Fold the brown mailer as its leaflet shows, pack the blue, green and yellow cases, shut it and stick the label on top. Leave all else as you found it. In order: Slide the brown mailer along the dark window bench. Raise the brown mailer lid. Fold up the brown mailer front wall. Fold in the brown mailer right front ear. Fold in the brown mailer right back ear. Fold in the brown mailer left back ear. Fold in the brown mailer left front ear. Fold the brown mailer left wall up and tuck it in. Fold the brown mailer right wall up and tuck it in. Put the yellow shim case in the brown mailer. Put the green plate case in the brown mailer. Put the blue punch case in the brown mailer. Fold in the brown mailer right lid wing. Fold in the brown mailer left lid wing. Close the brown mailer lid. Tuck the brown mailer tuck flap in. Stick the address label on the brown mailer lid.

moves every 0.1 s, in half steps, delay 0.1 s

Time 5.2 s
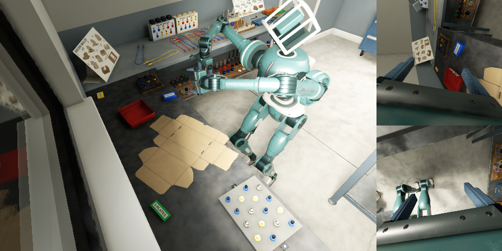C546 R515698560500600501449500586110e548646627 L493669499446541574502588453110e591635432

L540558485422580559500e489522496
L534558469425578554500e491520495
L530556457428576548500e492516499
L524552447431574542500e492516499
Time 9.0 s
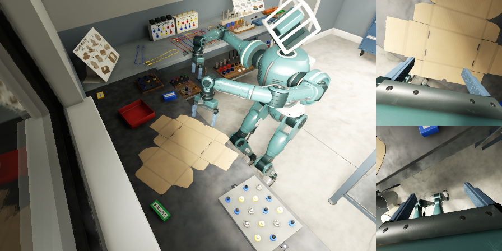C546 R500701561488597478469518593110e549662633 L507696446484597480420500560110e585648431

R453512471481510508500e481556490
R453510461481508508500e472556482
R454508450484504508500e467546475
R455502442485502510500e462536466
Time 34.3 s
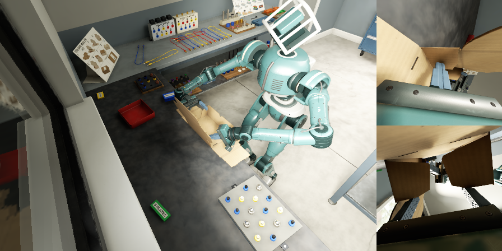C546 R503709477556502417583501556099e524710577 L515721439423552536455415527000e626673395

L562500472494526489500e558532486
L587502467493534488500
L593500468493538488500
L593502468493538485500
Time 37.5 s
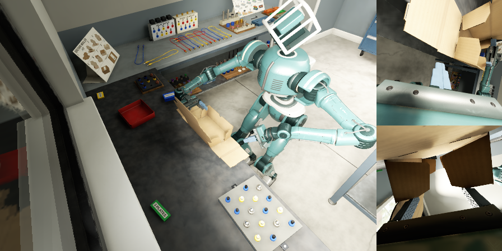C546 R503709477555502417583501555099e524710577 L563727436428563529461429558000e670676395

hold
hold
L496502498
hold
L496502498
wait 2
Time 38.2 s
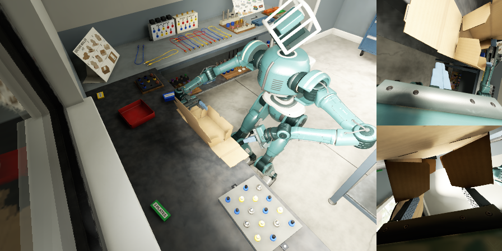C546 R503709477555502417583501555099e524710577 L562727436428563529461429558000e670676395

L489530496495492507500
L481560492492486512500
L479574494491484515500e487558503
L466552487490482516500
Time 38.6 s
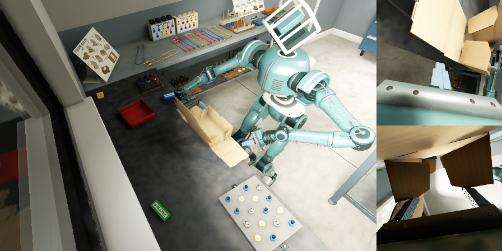C546 R503709477555502417583501555099e524710577 L560735435424561522461429559000e668679394

L443524477488478520500e471572509
L441486479490480516500e471552506
L466454487495488509500
L487432497
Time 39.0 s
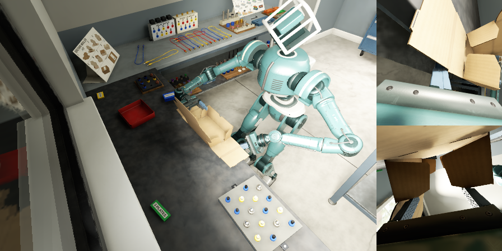C546 R503709477555502417583501555099e524710577 L551738432415553508461429559000e663692396

L492424506498498501500
L483428517500502497500
R501530502507500499482 L472434528502506493500
R501532502 L463442530504516486500
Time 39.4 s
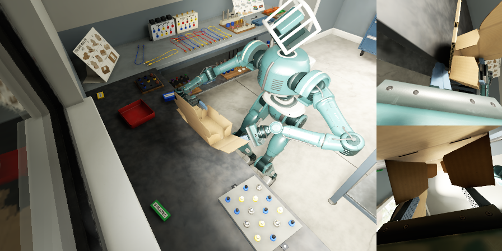C546 R503709477555502417583501555099e524710577 L549722434415553508461429559000e662688394

L462454526507524476500
R501532502 L465458514509528470520
L466450497510532466500e435472496
R504532499 L466448487510532466540
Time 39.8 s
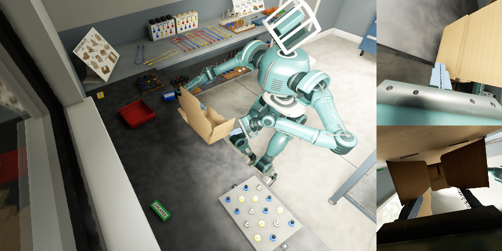C546 R503709478554502416584501554080e524711578 L542712438428565523459433562005e650682392

L457460492508530465500
L449482503502522467527
L446504516494514474500
L452524524485506479500
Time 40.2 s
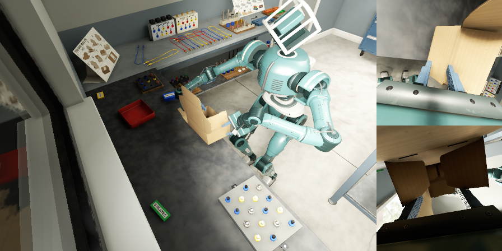C546 R502709478554502416584501554081e524711578 L534704436451579537456441568040e632677394

L460542530471500480500
L469548525455494480500
L479546512444492482500
L485544491439492486497
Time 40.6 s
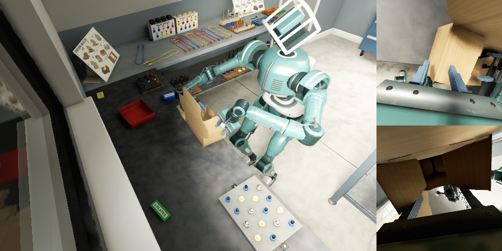C546 R503710478554503416584501554080e524711578 L528711441464592517450465579045e616673399

L486550480441494491500
L485556476449494501496
L485566476463496512500
L488560479480498517490
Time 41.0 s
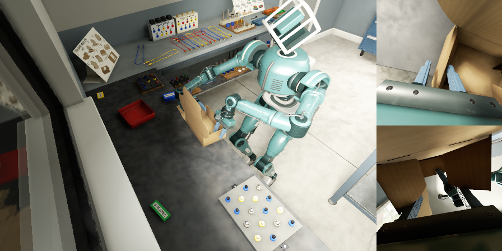C546 R503710478554503416584501554080e524711578 L525719439466592480446498584039e605668406

L498544478490498510500
L507532471494496499469
L510524468
L513522466
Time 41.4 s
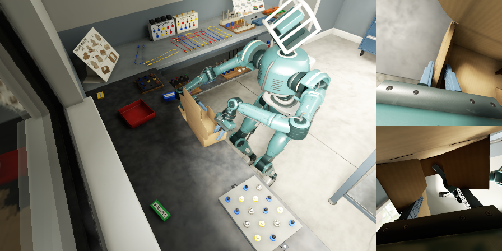C546 R504710477555503416584501555080e524711578 L524722440457588478448496585023e605671405

L513524466
L508524472492490491500
hold
hold
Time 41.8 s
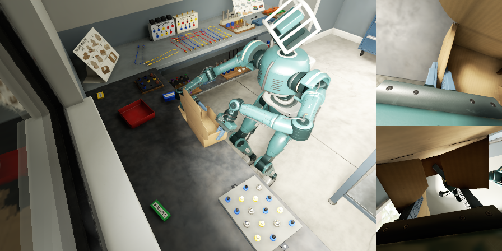C546 R504710477555503417583500555080e524711577 L525722438456587479450496587010e608671404

L501516486495502491510
L495510494495512491508
L481512492496510495500
L468512490
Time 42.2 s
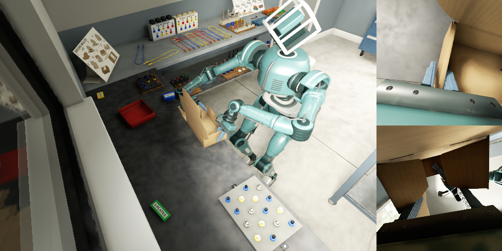C546 R504710477555503417583501555080e524711577 L524723437457588480457499590018e608671404

L467514485
L472512484500498497482
L482508491
hold
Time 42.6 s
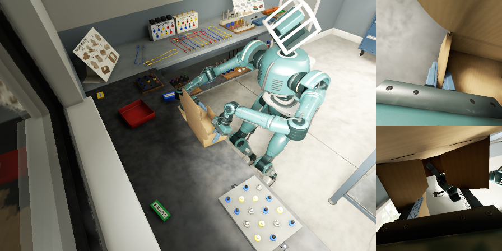C546 R504710477555503417583501555080e524711577 L519725435457588480457500590010e605672406

hold
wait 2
L497504497500498500508
L497508497
L497512497
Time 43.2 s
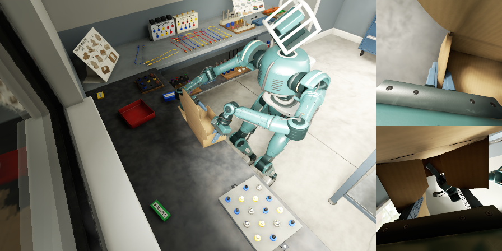C546 R503710477555503417583501555080e524711578 L518725435457588480457499590009e604672406

L496518498
R498524504 L496524498
R498502504 L497530497
R495478509506502498497 L497532497
R477472545506516501500
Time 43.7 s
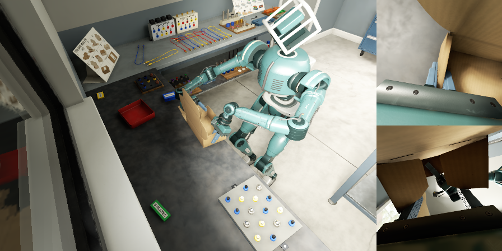C546 R504710477555504417583500555081e524710578 L518726435457588480457500591010e604672406

R460480580505528506490
R454508595513522510500 L500510497
R458524581520508512500 L500502497500498500490
R474546550526502512500 L500500497
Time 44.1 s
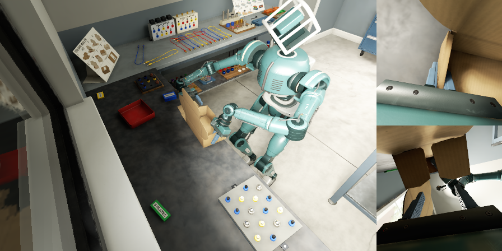C546 R497706491543510410590500543070e526707593 L518727435457588480457500590010e604673406

R493560516525500511500
R514546476516500507500 L500500500
R525520446505500503515
R532504432e490504469
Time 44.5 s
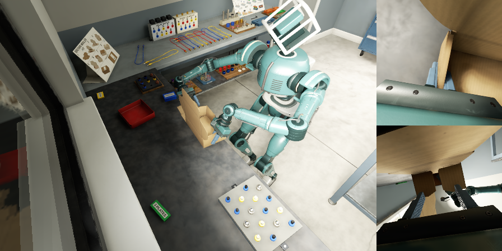C546 R495716496541527413591500542070e526704596 L518727435457588480456500590009e604673406

R530502439500500500535
R519500461
R509500482 L500500503500500500500
hold
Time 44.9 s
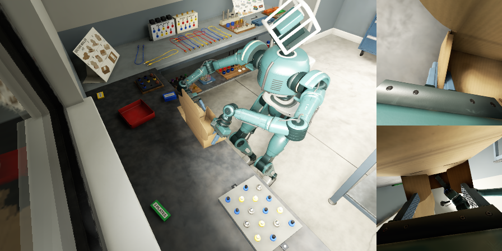C546 R500716484541528413591500542101e524705591 L518727434457588479456500590009e605672406

R498500504500500500490
R485498533500500500490
R471496565499498506490
R468492578500490531460
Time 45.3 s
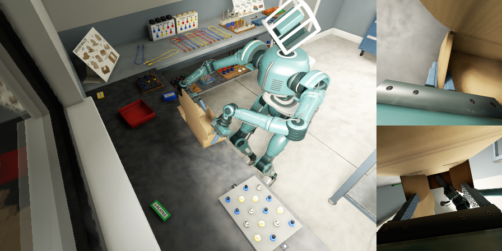C546 R499716486541528413590500543099e525705592 L518727435457588480457500590009e604672406

R478488570501482561460
R490488563501478577460
R501494561501478580460
R520504556499478578460
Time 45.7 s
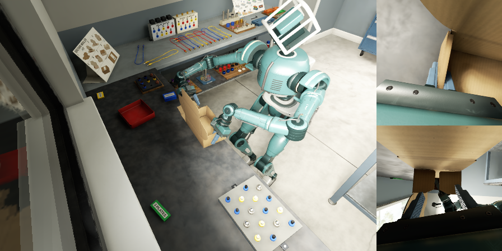C546 R495714501537543417580531552067e526699601 L518727435457588480457500590009e604672406

R538512546499478578460
R550516539499478578460
R553518536501478580460
R554526531501476580500
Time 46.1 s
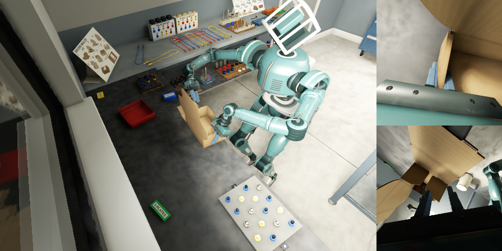C546 R501716511520559422542567561031e533692615 L518727435457588480456500590009e604673406

R550534523501476577500
R541546515501478577500
R532550507500480572500
R518532500498486545500
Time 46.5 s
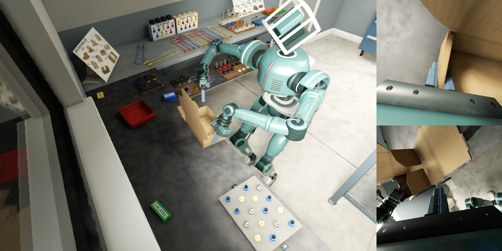C546 R511723516496565424489575565000e542683627 L518727435457588480456500590009e604673406

R507512499498494517500
hold
hold
hold
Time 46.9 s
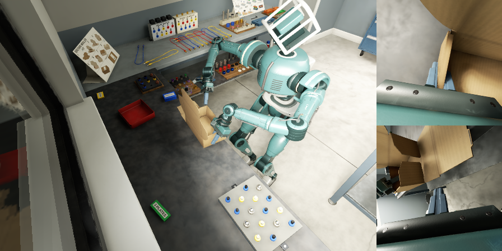C546 R514727517487563423469571563000e544681629 L518727435457588480456500590009e604672406

hold
hold
L503500500
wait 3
R488536492496508508500
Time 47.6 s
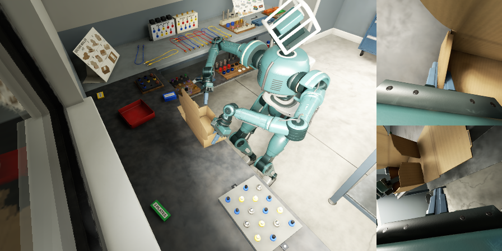C546 R513727517488563423470571563000e544681629 L518727435457588480456500590009e605672406

R477572485493516516500
R471578477490520519500
R458540465489522522500
R451498460491520520500
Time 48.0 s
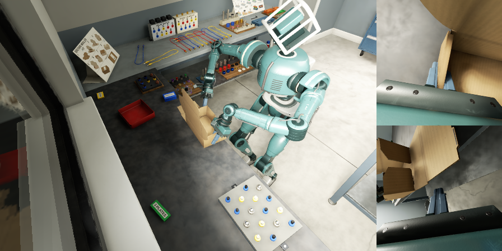C546 R509738514475558423469571563000e543689627 L518727435457588480457500590009e605672406

R466460474495514512500
R487436490497508505500
R501424492
R506426482500500500500
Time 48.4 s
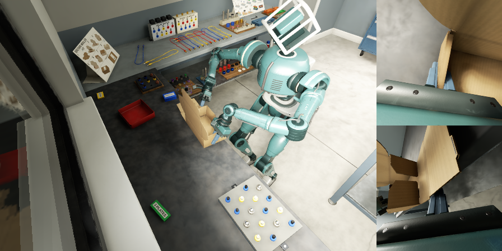C546 R503733508462551423469571563000e542697623 L518727435457588480456499590009e605672406

R507428468503494497500
R510434456508486491500e462512456
R505444452516478482500
R495448460521470475520
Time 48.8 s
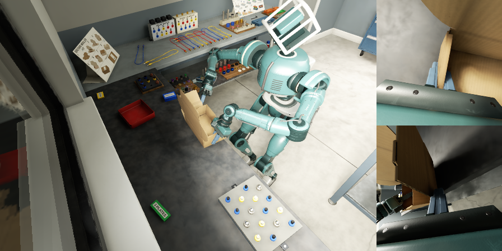C546 R504719503466555423469570564000e537697618 L518727435457588481456497590009e605673405

R482444471522468474500
R472446479524468473540
R470458470527472476500
R480480457527476483530
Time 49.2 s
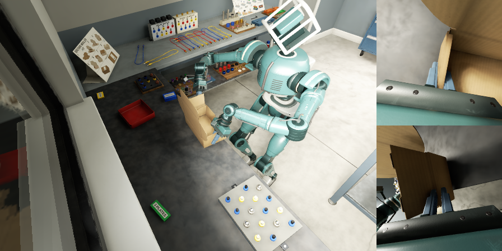C546 R501707496494570429467566568015e525695602 L518727435457588480456499590009e605673406

R491504448525484492500
R499522452527494504500
R504536463534502516500
R504542476541506528500
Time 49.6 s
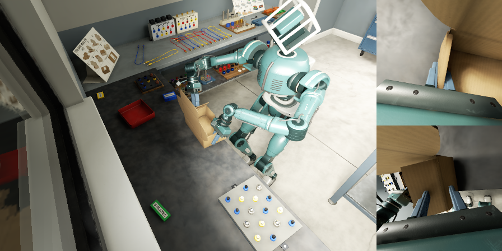C546 R499706487508582444462554575045e517692582 L518727434458588479455500589009e605672406

R495544488546508540500
R489544496544508544497
R483544501535506546500
R480548501523504543495
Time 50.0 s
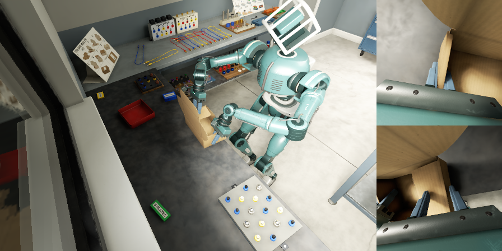C546 R498714484484595472457519588043e515686570 L518727434458588479455500590009e604672406

R479558499506502536500
R482554500495500525490
R490534503495500512500
R494510505498500504471
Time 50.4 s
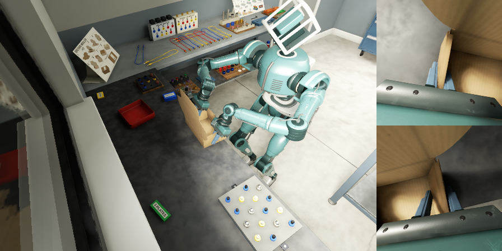C546 R494724484459589480456500590029e515689568 L518727435457588479456500590009e604672406

R493502511
R491502515
R496504508
hold
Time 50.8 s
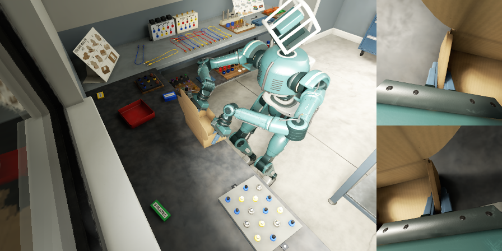C546 R493724485457588479456500590009e515689571 L518727435458588479456500590009e604672406

hold
R498508501499500498497 L500500500500502500525
R500512500 L503494500
R500518500 L518464509
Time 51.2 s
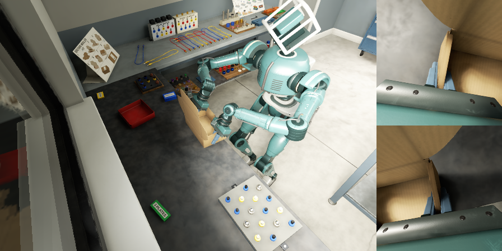C546 R493724485457588479456500590009e515689571 L518727435457588479456500590013e604672406

R500524500499500498508 L534428516
R500530500 L542410520
R500530500 L544410518
R500524500 L550416508
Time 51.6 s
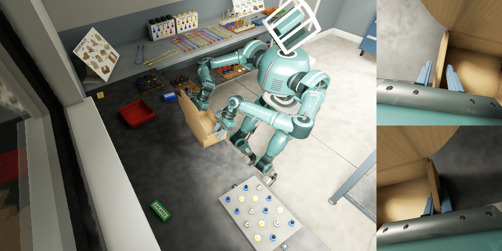C546 R493726485457588479456500590010e515690571 L524714438457588479457500590034e608666404

L560426492500500497500
R500510500 L570450466504500489500
R500504500500498497490 L575472446509498480500
R502502499 L579486435511498475500
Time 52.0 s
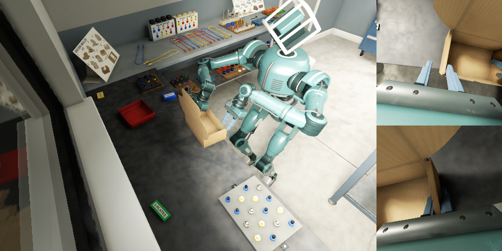C546 R493726485457588479456500590009e515690571 L537699436459589480457500590034e617659400

R499500496 L579488432511498475500e573496476
R482496476500498497500 L579490432511500475500e570496481
R465490451499496498500 L573490437512500477500e561500486
R455490439500494500500 L547496459509498485500e538502492
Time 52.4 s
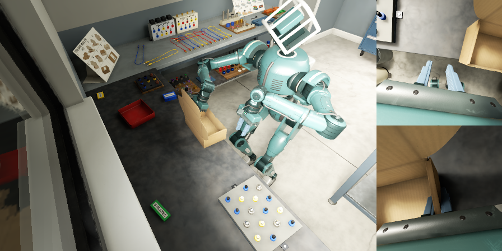C546 R492726484458588479455500589009e515689569 L554696423475596488456500590034e632659395

R454494437498494501500
R453498440498494501500 L502500499499500498500
R452500438497494500500
R455506439497492500500
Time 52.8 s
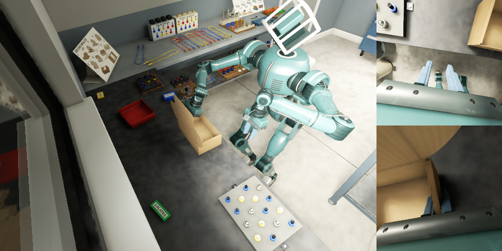C546 R482725471459588478452500588009e516687557 L559695418481598491456499590034e637659394

R460512445498494501500
R475512466498496501500
R491508486
hold
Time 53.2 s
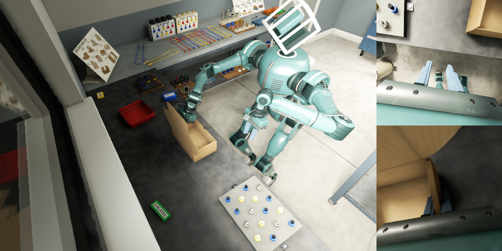C546 R474726461459588476448500586009e518686546 L560695418481598491456500590034e637659394

hold
hold
hold
R500500500500500500500
hold
